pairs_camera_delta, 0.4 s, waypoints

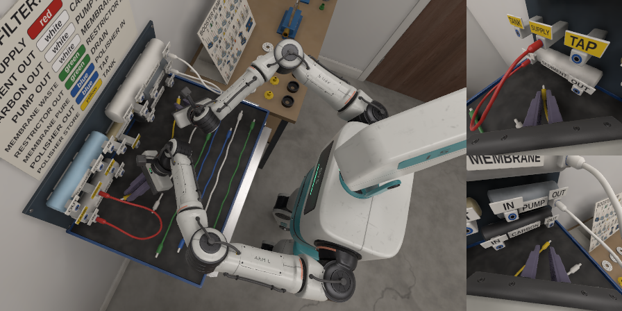R -187 -183 1103, -43 -32 85, 86 -44 27, 24. L -334 127 992, -69 55 47, -47 -84 28, 12. Base. Camera 1030, 10 -37 -92

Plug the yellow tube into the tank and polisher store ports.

R: position x=-1 y=+41 z=-5 rotation rx=+0.1 ry=-2.0 rz=-5.3 | L: position x=+52 y=+8 z=-12 rotation rx=-1.3 ry=+4.9 rz=+12.3 grip=-12 | base forward=+0 left=+0 turn_left=+0.0
